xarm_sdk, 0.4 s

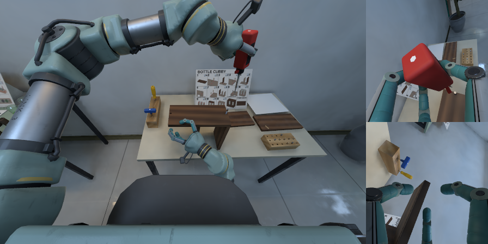R 451 32 243, 69 72 0, 0 0 100, 56, tips 0 -36 137, 31 18 137, -31 18 137. L 563 -202 534, 51 -75 -43, -82 -57 3, 31, tips 0 37 146, 8 -15 142, -7 -14 141. Base. Head 0 49. Camera 103 -1 688, 66 0 -75, 0 -100 0
right.set_servo_cartesian([451.0, 32.4, 243.3, 90.1, -0.2, 136.1])
right.set_gripper_position(334)
right.move_thumb(0.0, -35.9, 137.2)
right.move_index(31.1, 18.1, 137.2)
right.move_middle(-31.2, 17.9, 137.4)
left.set_servo_cartesian([563.4, -201.9, 534.0, 176.5, -64.8, -51.9])
left.set_gripper_position(184)
left.move_thumb(0.0, 36.8, 146.3)
left.move_index(8.5, -15.4, 142.4)
left.move_middle(-7.4, -14.0, 140.8)
base.move(0.0, 0.0, 0.0)
head.move(0.1, 48.8)

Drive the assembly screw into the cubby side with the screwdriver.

right.set_servo_cartesian([451.2, 32.7, 243.1, 90.2, -0.2, 136.1])
right.set_gripper_position(336)
right.move_thumb(0.0, -35.9, 137.8)
right.move_index(31.6, 18.2, 137.3)
right.move_middle(-31.5, 17.6, 137.6)
left.set_servo_cartesian([553.7, -211.3, 457.1, 180.2, -68.0, -58.6])
left.set_gripper_position(97)
left.move_thumb(1.0, -8.4, 120.5)
left.move_index(-3.5, 17.6, 123.4)
left.move_middle(-7.0, 15.7, 131.4)
base.move(-0.1, 0.0, 0.0)
